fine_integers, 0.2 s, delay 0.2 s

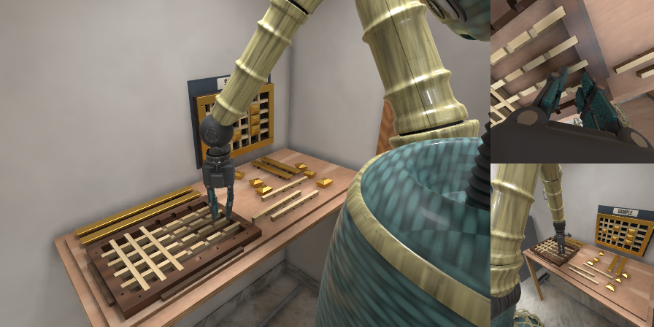R 571 -184 81, 0 1 -100, -84 -55 -1, 26. Camera 96 335 533, 55 -73 -41, -81 -59 -3
57061,-18381,8102,-27527,14903,154,2647

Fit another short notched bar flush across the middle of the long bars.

52645,-28877,8147,-23206,21124,143,2648
